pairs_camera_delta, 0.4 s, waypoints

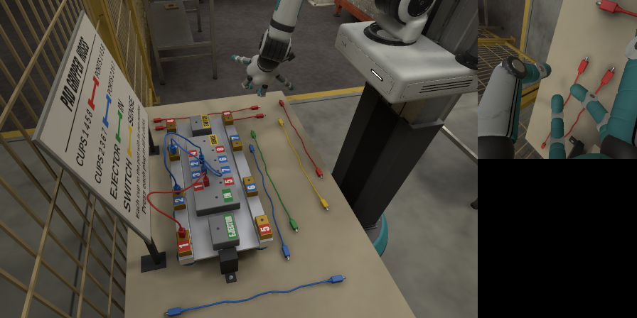R 65 -266 1006, -12 13 98, -44 88 -17, 37, tips 0 -27 147, 113 -37 129, 16 21 147, -15 21 146, -111 -36 131. Base. Camera 668, 1 -69 -73

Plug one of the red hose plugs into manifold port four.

position x=+53 y=+9 z=+53 rotation rx=+10.7 ry=-2.7 rz=-23.6 thumb thumb_x=+0 thumb_y=+0 thumb_z=+0 index index_x=+0 index_y=+0 index_z=+0 middle middle_x=+0 middle_y=+0 middle_z=+0 ring ring_x=+0 ring_y=+0 ring_z=+0 little little_x=-2 little_y=+0 little_z=-2 | base forward=+0 left=+0 turn_left=+0.0
